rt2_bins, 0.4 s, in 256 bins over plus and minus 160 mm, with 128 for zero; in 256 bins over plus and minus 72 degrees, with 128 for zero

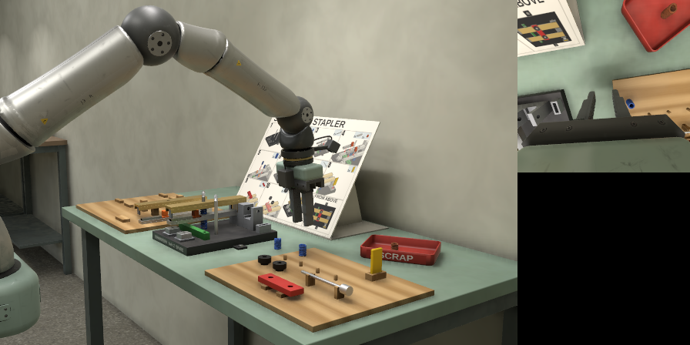R 687 -76 71, 10 -1 -100, -7 -100 1, 31. Base. Camera -118 -1070 373, 56 81 -16, 82 -57 0

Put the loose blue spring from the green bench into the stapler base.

0 102 157 122 129 136 133 184 128 128 128
